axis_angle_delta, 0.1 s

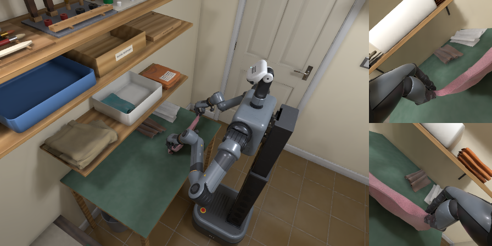R 419 -179 215, 5 -1 -100, 100 7 5, 0, tips 18 36 123, 24 52 125, 6 54 126, -13 48 121. L 424 174 219, 5 -2 -100, -99 12 -5, 0, tips 16 -40 124, 24 -56 126, 6 -58 124, -13 -49 121. Base. Camera -9 998 1365, 29 -64 -71, -88 -47 7

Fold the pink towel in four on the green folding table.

right position: 0.3 1.4 1.1; rotation: 0.82 0.52 0.24 0.1; gripper: 0.0; thumb: 0.4 3.2 -1.5; index: -0.2 -2.3 -1.1; middle: 0.0 -1.3 -0.7; ring: 0.0 0.0 0.0
left position: 0.4 1.7 1.3; rotation: 0.70 -0.61 0.36 0.5; gripper: 0.0; thumb: 0.5 -3.4 -1.8; index: -0.2 2.7 -1.2; middle: 0.0 0.8 -0.4; ring: 0.0 0.0 0.0
base: 0.0 0.0 0.0
